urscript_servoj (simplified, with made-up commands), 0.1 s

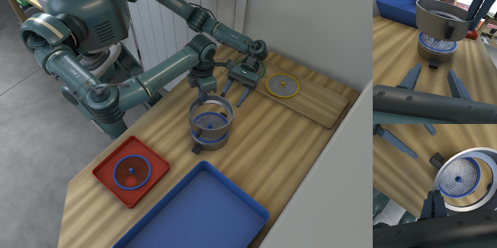R joints 89 22 -84 86 -92 97 -164, 493 -71 129, 0 -2 -100, 75 -66 1, 3. L joints 52 14 -36 54 -81 82 -81, 562 18 53, -12 -89 -44, -99 13 0, 58. Torso joints 355. Base. Camera 773 -630 879, -31 48 -82, 88 46 -6
right: servoj([1.5537, 0.3850, -1.4624, 1.5052, -1.5979, 1.6873, -2.8678])
right: rq_move(247)
left: servoj([0.9051, 0.2365, -0.6358, 0.9361, -1.4189, 1.4310, -1.4062])
left: rq_move(120)
set_torso([0.355])
set_base([0.000, 0.000, 0.0000])

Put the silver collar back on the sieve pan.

right: servoj([1.5510, 0.3850, -1.4653, 1.5076, -1.6033, 1.6841, -2.8658])
right: rq_move(255)
left: servoj([0.9026, 0.2326, -0.6382, 0.9347, -1.4212, 1.4256, -1.4081])
set_base([0.000, 0.000, 0.0001])
